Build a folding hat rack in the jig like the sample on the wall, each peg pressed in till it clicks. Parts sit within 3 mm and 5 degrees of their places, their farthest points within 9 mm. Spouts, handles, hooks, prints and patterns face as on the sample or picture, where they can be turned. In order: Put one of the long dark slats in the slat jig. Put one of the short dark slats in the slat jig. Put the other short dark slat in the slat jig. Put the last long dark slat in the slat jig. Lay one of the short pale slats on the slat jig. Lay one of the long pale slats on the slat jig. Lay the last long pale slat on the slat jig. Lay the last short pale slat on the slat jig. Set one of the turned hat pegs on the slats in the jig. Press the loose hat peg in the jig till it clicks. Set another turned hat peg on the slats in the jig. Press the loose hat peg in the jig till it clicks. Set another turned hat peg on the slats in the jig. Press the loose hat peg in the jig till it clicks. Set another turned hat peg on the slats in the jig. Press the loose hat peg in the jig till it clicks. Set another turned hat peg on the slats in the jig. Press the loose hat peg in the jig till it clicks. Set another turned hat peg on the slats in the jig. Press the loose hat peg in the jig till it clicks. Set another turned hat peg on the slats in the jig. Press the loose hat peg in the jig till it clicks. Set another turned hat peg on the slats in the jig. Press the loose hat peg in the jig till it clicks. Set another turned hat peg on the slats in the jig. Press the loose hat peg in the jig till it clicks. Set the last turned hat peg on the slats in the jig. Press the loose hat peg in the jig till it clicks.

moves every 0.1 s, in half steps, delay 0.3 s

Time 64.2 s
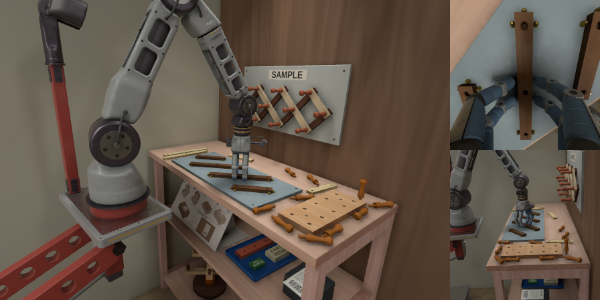C516 R514588468501600499486499401033t518476646i518524647m482524646r482476646e463450443

R502486500
R508482497500498500500
R523480492500492500500
R543482487500486500500
R570488479500480500500
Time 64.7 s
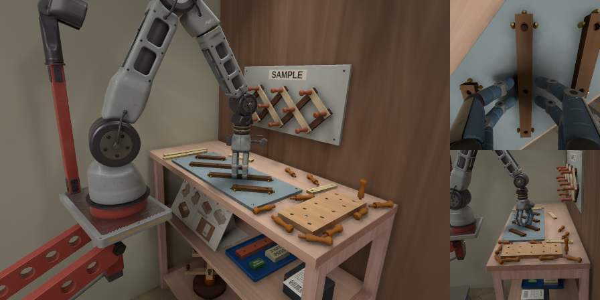C516 R515586468501600499486499401033t518475646i518525646m482525646r482475646e462449442

R591492471500474500500
R604496465498470500500
R610498464498468498500
R612498464498466498500
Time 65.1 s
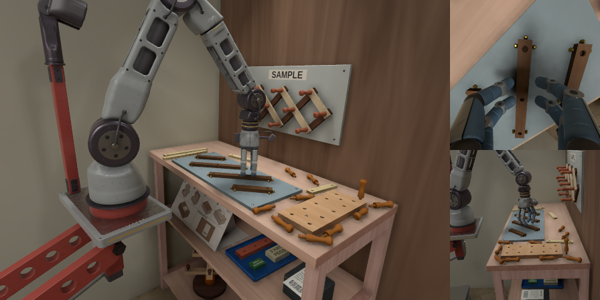C516 R526582464501600499498500400033t518475646i518525646m482525646r482475646e468452440

R610498464498466498500
R610498464498468500500
R606500467500468500500
R593504471500472498500
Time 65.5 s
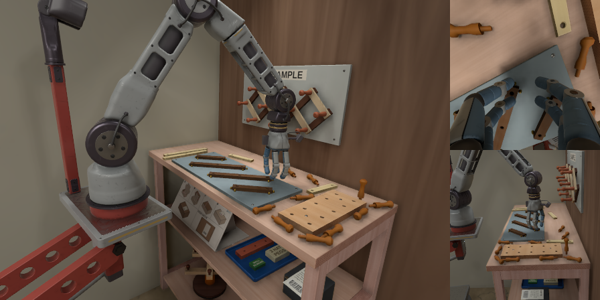C516 R550581456501600498523498403033t518475646i518525646m482525646r482475646e482459438

R571508477498478498500
R546512485498486498500
R525512492500494498500
R510508498
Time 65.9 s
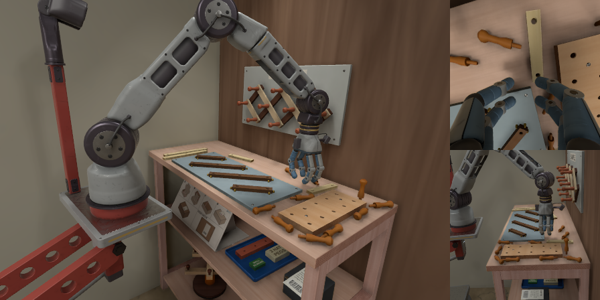C516 R571582449501600498544498410033t518475646i518525646m482525646r482475646e494469435

R502504500500498500500
hold
hold
hold
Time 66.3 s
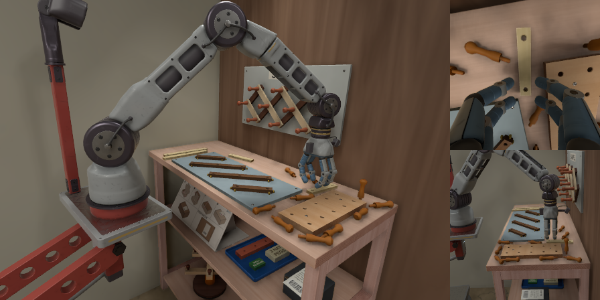C516 R576584447501600498548497412033t518475646i518525646m482525646r482475646e497471435

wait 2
R505504503t500503500i500497500m500497500r500503500
R511508506t500504499i500494499m500494499r500506499
R515516508t500516495i500477492m500477492r500523492
R517522507t500501500i500499500m500499500r500501500
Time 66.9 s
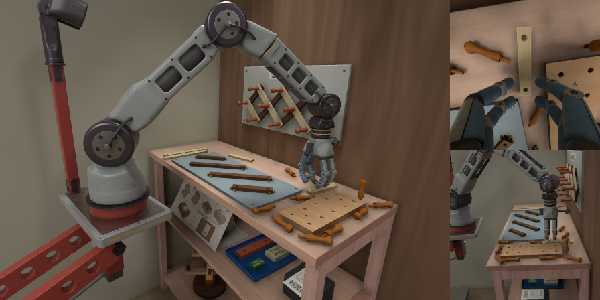C516 R576584447501600498549497413033t518475646i518525646m482525646r482475646e497471435

R511524506t500507498i500490497m500490497r500510497
R505520503t500493503i500511504m500511504r500489504
R502516500
R500514500i500510503r500489504
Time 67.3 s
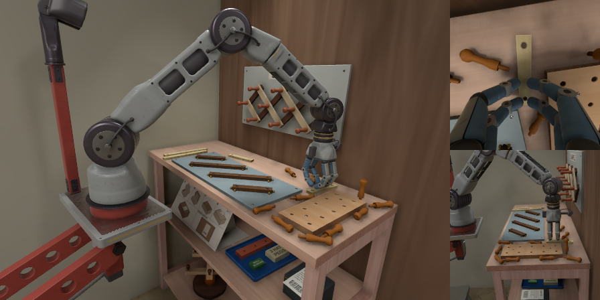C516 R580589449501600497549497413014t518483645i518514644m482514644r482486644e500476436

Ri500510503m500510503r500488504
Ri500504501m500504501r500487505
Ri500501500m500501500r500485506
Ri500499500m500499500r500484506
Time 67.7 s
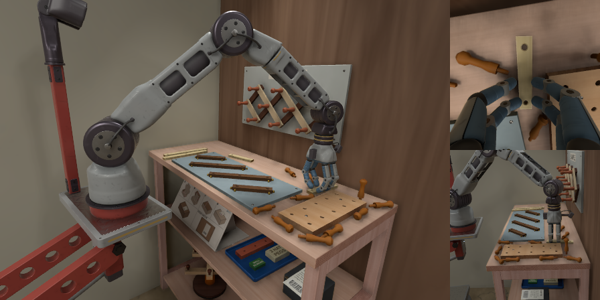C516 R580589449501600497549497413026t518479647i518521646m482521646r482487643e501476437

Rr500482507
R500512498r500491503
Rr500500501
Rr500501500
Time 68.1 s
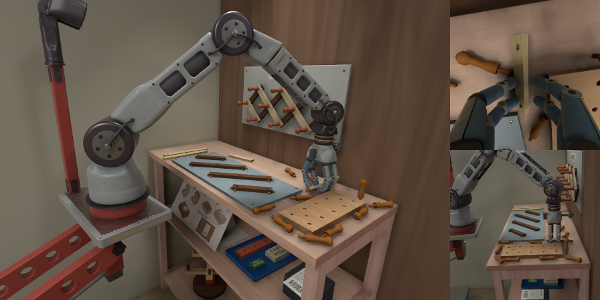C516 R580591449501600498549498413027t518479647i518522647m482522647r482475647e501477437

R498502500t500498500i500502500m500502500r500500499
R496494501t500497500i500503500m500503500r500499499
R489484506502502498500
R473472519504504499500r500500499
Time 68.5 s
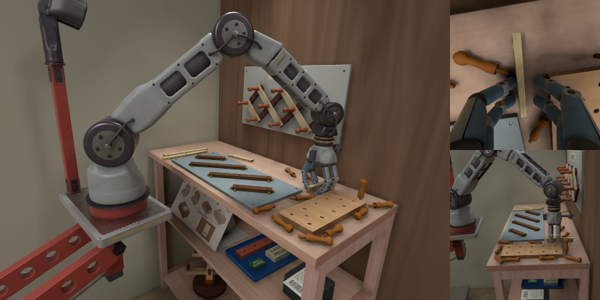C516 R580591449501600498549498413028t518478647i518522647m482522647r482475647e501477436

R452466530506506501500r500501500
R430464542508510501500
R411464553510514500500r500501500
R402466560511514502500
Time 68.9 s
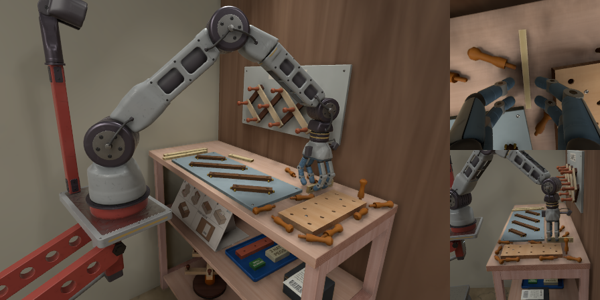C516 R575587452501600500547499412033t518476647i518524647m482524647r482474646e498473437

R400468560511514502500
R401470562511514502500
R401470564509512503500
R402474568504508499500
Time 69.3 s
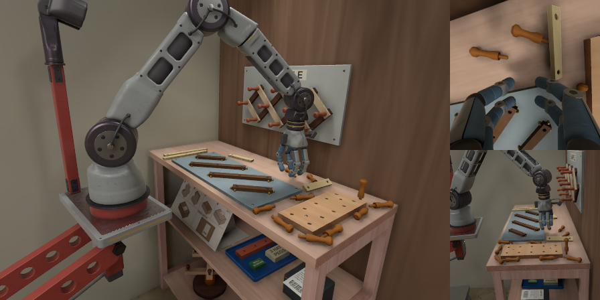C516 R554578466502600508537507407033t518476647i518525647m482525647r482475647e481459439

R404474572499504496500
R407476576495502493500
R407478578493498493500
R407484580491494493500
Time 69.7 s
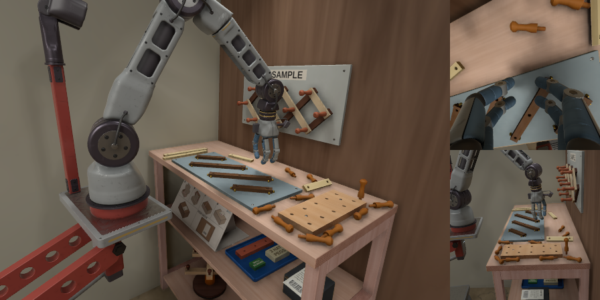C516 R532572481504599511531509405033t518476647i518525647m482525647r482475646e464451443

R407492578489490496500
R405502576490484500500
R404512572492478503500
R405522568493472507500
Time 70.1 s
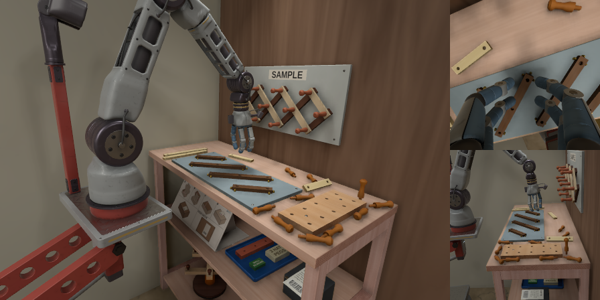C516 R513569498509600503535500406033t518476647i518525647m482525647r482475646e452447448

R409528563493468509500
R421530553495472509500
R440528540497480507500
R464524526499488504500
